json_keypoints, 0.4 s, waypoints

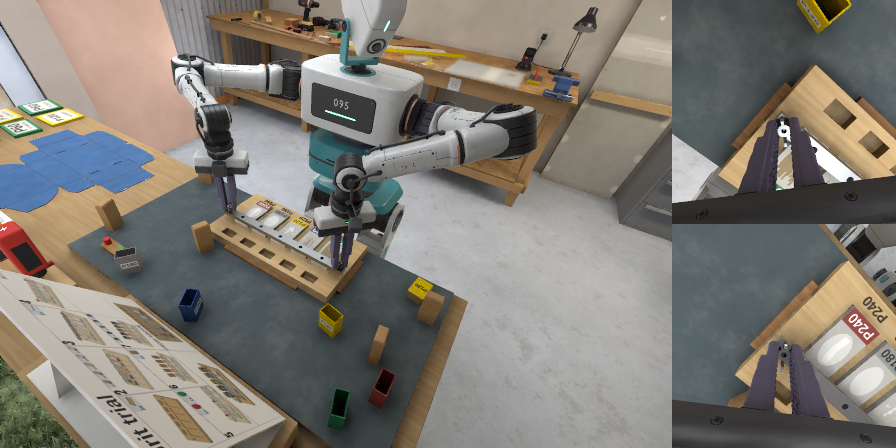R 434 -178 925, 0 0 -100, -58 81 0, 14. L 436 195 924, 0 1 -100, 76 -65 -1, 14. Base. Camera 923 427 1512, -67 -35 -65, -52 85 8
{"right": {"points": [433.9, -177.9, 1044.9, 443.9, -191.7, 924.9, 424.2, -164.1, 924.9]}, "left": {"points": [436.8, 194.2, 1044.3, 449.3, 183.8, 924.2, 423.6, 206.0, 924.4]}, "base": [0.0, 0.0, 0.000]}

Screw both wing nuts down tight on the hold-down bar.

{"right": {"points": [434.0, -177.7, 1044.9, 433.9, -187.6, 924.9, 434.5, -167.6, 924.9]}, "left": {"points": [436.3, 194.1, 1044.3, 438.9, 185.3, 924.2, 433.8, 204.6, 924.4]}, "base": [-0.1, 0.0, 0.000]}
